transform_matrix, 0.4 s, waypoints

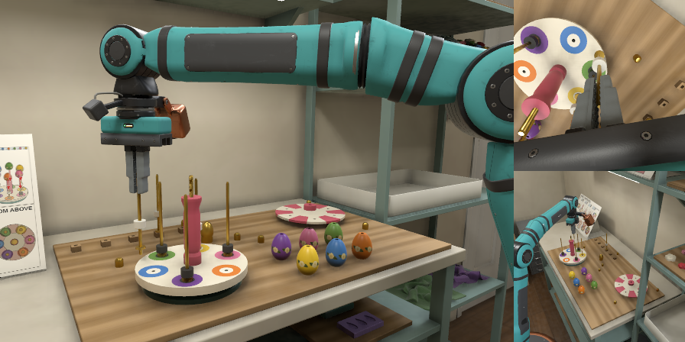R 422 642 187, 0 0 -100, 45 89 1, 5. Base. Camera -261 583 318, 96 -22 -16, -22 -98 1
matrix: -0.892 0.452 0.004 0.422 0.452 0.892 0.005 0.642 -0.001 0.006 -1.000 0.187; gripper: 0.005
base: 0.000 0.000 0.000

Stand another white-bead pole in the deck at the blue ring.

matrix: -0.891 0.454 -0.003 0.377 0.454 0.891 0.001 0.619 0.003 -0.001 -1.000 0.179; gripper: 0.000
